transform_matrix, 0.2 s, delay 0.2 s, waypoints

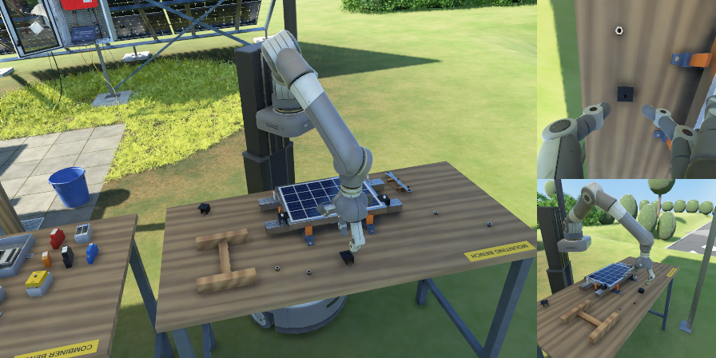R 574 -322 94, -3 2 -100, -84 54 4, 52, tips 0 -39 176, 30 124 157, 0 37 178, -30 123 159. Base. Camera 1087 -1094 869, -64 58 -51, 71 70 -9
matrix: -0.545 -0.838 -0.033 0.574 -0.838 0.545 0.024 -0.322 -0.002 0.041 -0.999 0.094; gripper: 0.052; thumb: 0.000 -0.039 0.176; index: 0.030 0.124 0.157; middle: 0.000 0.037 0.178; ring: -0.030 0.123 0.159
base: 0.000 0.000 0.000

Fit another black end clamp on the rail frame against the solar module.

matrix: -0.548 -0.836 -0.031 0.573 -0.837 0.547 0.024 -0.322 -0.003 0.039 -0.999 0.086; index: 0.030 0.124 0.158; ring: -0.030 0.125 0.157
base: 0.000 0.000 -0.001
